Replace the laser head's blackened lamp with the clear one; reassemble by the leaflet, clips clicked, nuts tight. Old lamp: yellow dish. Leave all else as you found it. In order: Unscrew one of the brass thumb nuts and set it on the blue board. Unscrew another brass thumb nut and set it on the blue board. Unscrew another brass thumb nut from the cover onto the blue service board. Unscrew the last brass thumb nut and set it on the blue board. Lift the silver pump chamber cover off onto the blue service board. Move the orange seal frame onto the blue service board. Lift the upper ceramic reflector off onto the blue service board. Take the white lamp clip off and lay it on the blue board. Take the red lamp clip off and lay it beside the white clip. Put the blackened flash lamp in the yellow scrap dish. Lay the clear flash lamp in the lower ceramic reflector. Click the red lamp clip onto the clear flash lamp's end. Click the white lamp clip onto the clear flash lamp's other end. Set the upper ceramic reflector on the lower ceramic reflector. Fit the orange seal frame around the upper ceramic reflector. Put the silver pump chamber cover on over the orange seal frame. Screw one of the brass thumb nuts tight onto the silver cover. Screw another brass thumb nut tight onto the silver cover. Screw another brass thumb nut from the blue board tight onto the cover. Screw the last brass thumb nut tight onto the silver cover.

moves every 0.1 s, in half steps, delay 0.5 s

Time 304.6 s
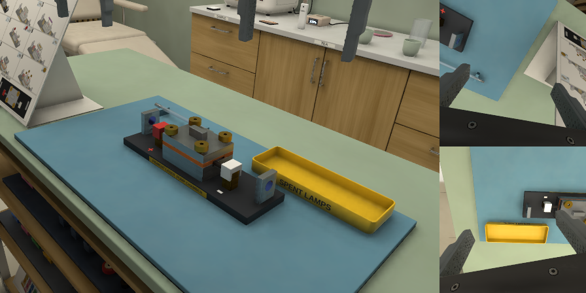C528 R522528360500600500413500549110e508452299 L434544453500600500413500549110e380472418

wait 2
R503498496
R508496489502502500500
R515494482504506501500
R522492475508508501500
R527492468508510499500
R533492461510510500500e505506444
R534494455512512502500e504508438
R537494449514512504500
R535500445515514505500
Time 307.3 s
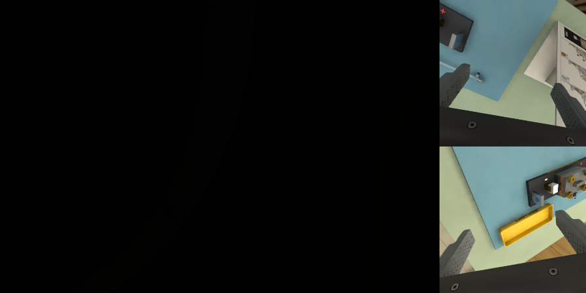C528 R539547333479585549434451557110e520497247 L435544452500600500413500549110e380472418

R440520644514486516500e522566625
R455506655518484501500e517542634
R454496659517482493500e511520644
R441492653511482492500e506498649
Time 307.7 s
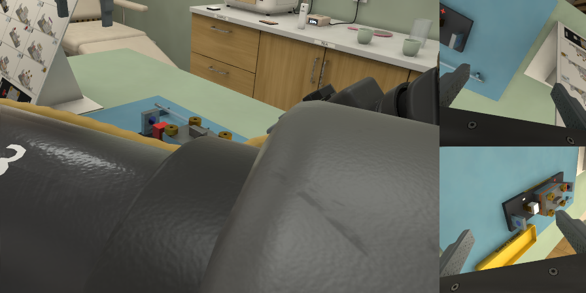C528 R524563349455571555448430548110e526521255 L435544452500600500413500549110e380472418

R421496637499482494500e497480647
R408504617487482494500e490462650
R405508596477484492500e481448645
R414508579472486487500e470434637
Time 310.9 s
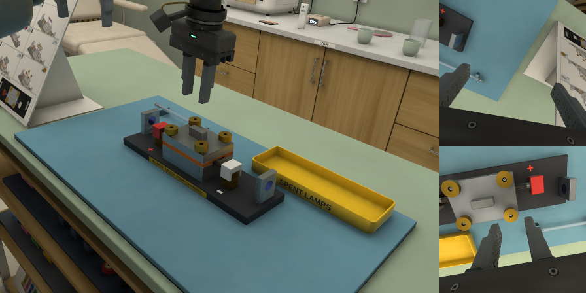C528 R493569421497600501424497565032e498490360 L434544453500600500413500549110e380472418

R498518500500520500500
R500526500500526500500e502508502
R500530500500524500500
R500526500500516500500
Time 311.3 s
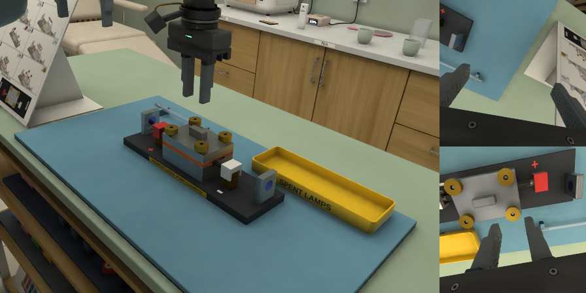C528 R493569420500600501425499566032e497490360 L435544453500600500413500549110e380472418

R500522500
R500512500
R500508500
hold
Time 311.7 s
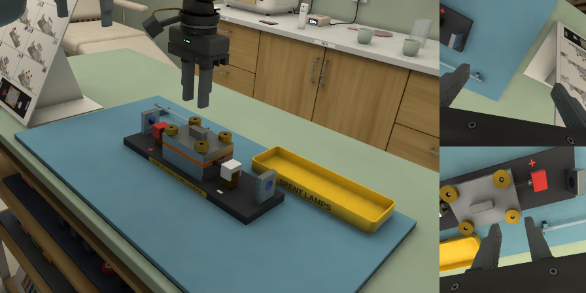C528 R493572420500600500433500574032e498491360 L434544453500600500413500549110e380472418

hold
hold
R498508500
R498518500500498500500
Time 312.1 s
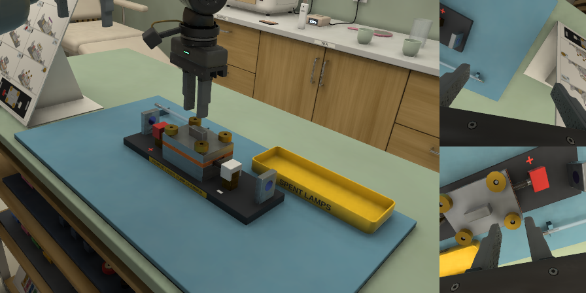C528 R493576421500600500438500578032e498493361 L434544453500600500413500549110e380472418

R498522500
R500518500
R500514500
R500510498
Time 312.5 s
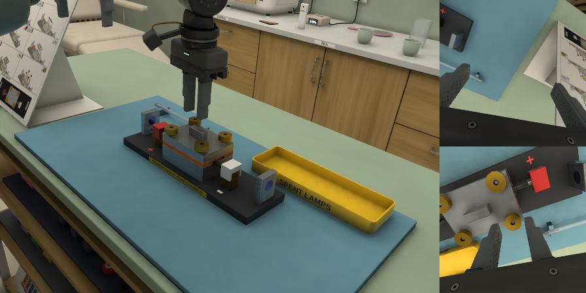C528 R493577421500600500438500578032e498494361 L434544453500600500413500549110e380472418

hold
hold
hold
R500500500500498500485
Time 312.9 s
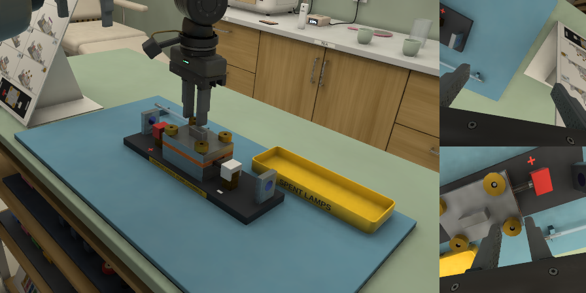C528 R493581421500600500437500578032e499496361 L435544453500600500413500549110e380472418

R500500500500488500500
R500500500500448500500
R500500500500406500500e489478502
R500500500500376500500
R500500500500368500500
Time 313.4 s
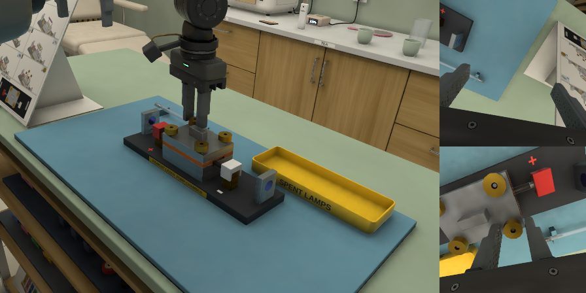C528 R493581420500600500437500578032e499497361 L434544453500600500413500549110e380472418

R498500500500366500490
R498500500500366500500
R498498500500366500500e493492503
R498498500500368500500e500500500
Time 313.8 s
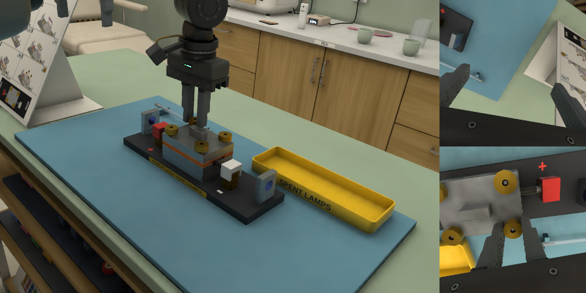C528 R493581420500600500417499555024e498495361 L434544453500600500413500549110e380472418

R498498500500366500500e502504500
R498498500500366500500e498500502
R498498500500366500500e500500498
R498500500500366500500e500502500
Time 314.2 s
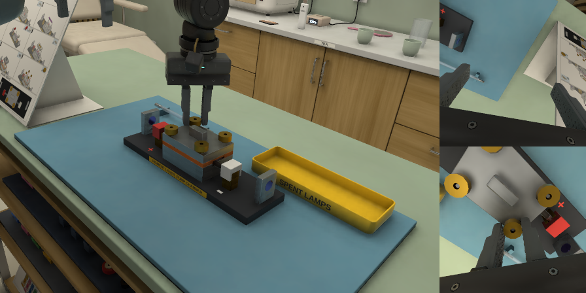C528 R493581420499600500405499470024e496490362 L435544453500600500413500549110e380472418

R498500500500366500500
R498498500500366500500e498496500
R498498498500366500500e502500498
R498498498500366500500e507506497
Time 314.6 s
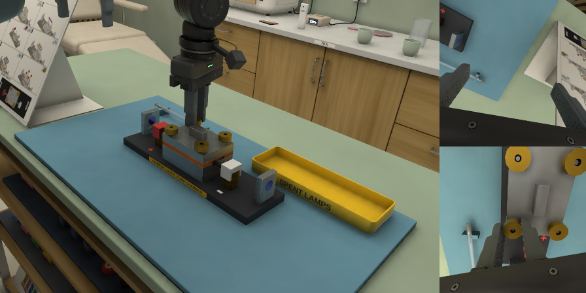C528 R493581421500600499474499403024e495490362 L435544453500600500413500549110e380473418

R498498498500366500500
R498500498500366500500e502500498
R498500498500368500500e505502497
R498500498500368500500e504504499
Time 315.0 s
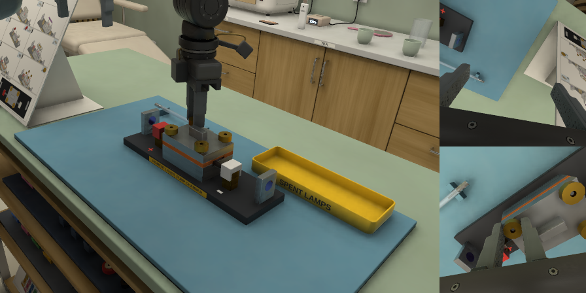C528 R493581421500600499550499414024e495489362 L435544453500600500413500549110e380472418

R498498498500366500500e500496498
R498498498500366500500e502500498
R498498498500366500500e502500498
R500498498500366500500e500498500
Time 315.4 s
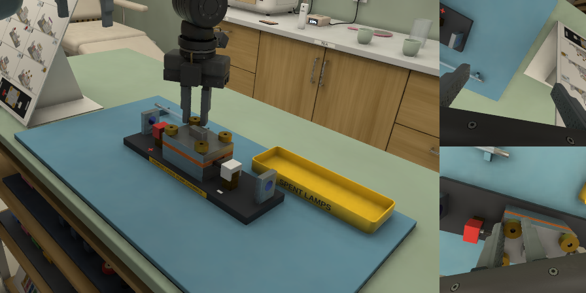C528 R493581421501600500599499486024e495489362 L434544453500600500413500549110e380472418

R500498498500366500500
R500500498500374500500
R500500498500416500500
hold
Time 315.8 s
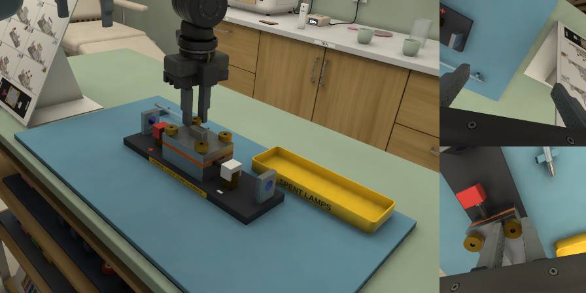C528 R493581421501600501574499568024e496489362 L434544453500600500413500549110e380472418

R500500500500492500500
hold
hold
R500500500500502500510
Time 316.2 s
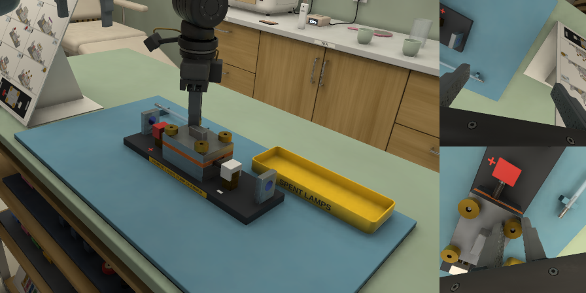C528 R493581421500600501495499600024e495487361 L434544453500600500413500549110e380472418

R500500500500512500505
R500500500500552500500
R500498500500594500500
R500498498500622500500
R500500498500628500500
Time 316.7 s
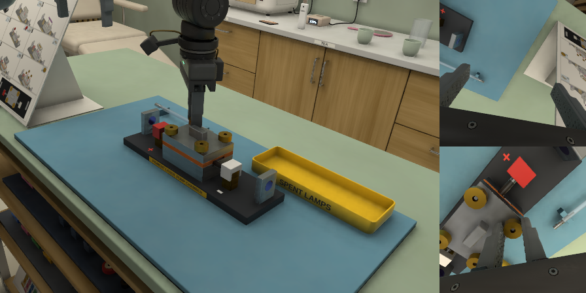C528 R493581421500600501478499598024e494486362 L434544453500600500413500549110e380472418

R500500500500630500500
R500500500500630500500
R500500500500630500500e504516503
R500500500500632500500e497502504
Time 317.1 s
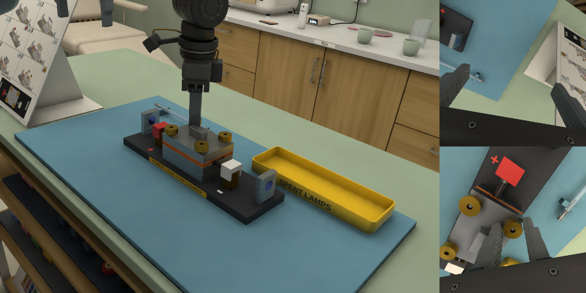C528 R493581421500600501509499600029e495488361 L434544453500600500413500549110e380472418

R498498500500632500500
R498498500500632500500e498500502
R500502500500632500500e498500502
R500500500500630500500e495496503
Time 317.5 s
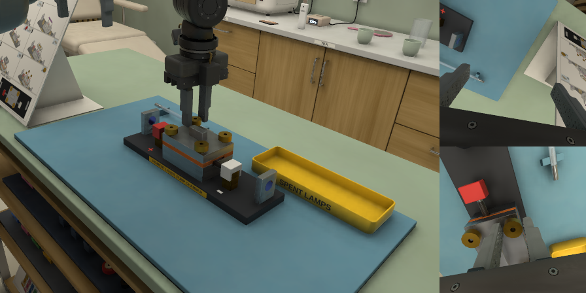C528 R493581421500600501581499558029e498494361 L435544453500600500413500549110e380472418

R498500500500630500500e498498502
R498500500500630500500e500500500
R500500500500632500500e500500500
R500500500500632500500e500500500
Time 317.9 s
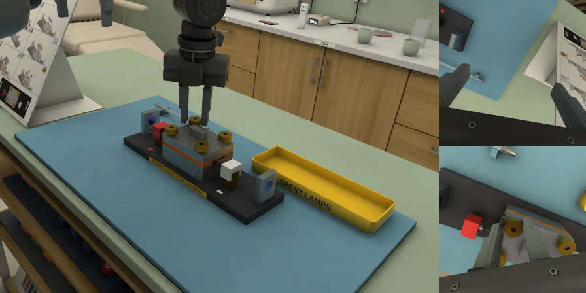C528 R493581420500600500597500474029e498495361 L434544453500600500413500549110e380472418

R500500500500632500500e500498498
R500498500500632500500e500500500
R500498498500630500500e500498500
R500500498500630500500e502502498
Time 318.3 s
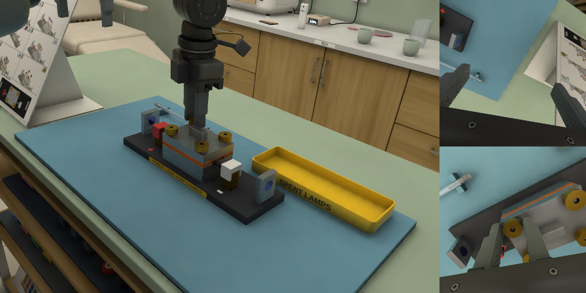C528 R493581420500600500543500409029e497494362 L434544453500600500413500549110e380472418

R500500500500632500500e502502498
R498500500500632500500e500500500
R500498500500632500500e502502498
R498500500500632500500e502502498
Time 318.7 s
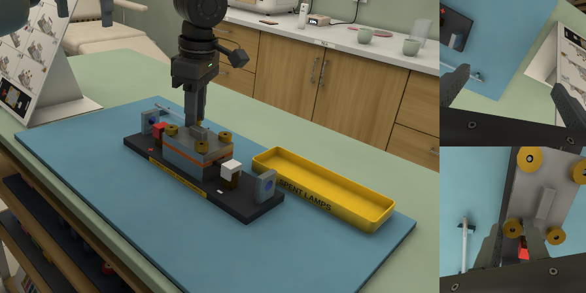C528 R493581421500600500457500410029e498494362 L434544453500600500413500549110e380472418

R500500500500630500500
R500500500500622500500
R500500498500582500500e504510499
R500500500500538500500
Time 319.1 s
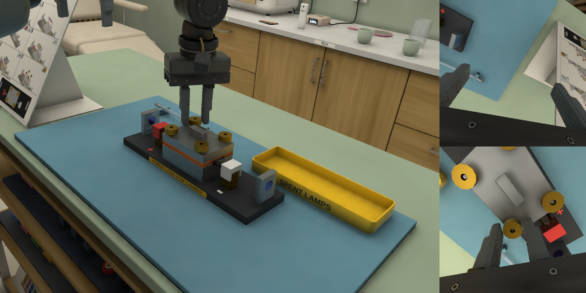C528 R493581420500600500401500487029e498495361 L435544453500600500413500549110e380472418

hold
hold
hold
R500500500500496500488
